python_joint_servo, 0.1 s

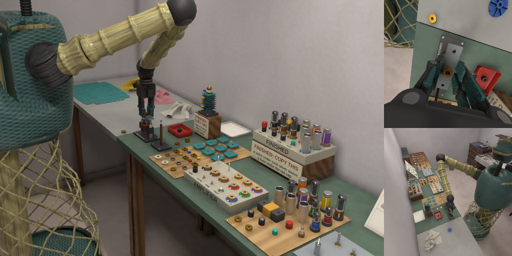R joints 120 29 45 129 95 51 -2, 534 -70 129, -1 0 -100, 100 0 -1, 29. Torso joints 696. Base. Camera -321 -1737 819, 52 77 -38, 83 -55 2
arm.servo_j([2.095, 0.498, 0.785, 2.254, 1.660, 0.896, -0.035])
arm.gripper.move(0.029)
torso.move(0.696)
base.move(0.000, 0.000, 0.000)

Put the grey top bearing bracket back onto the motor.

arm.servo_j([2.089, 0.495, 0.781, 2.253, 1.649, 0.891, -0.027])
arm.gripper.move(0.019)
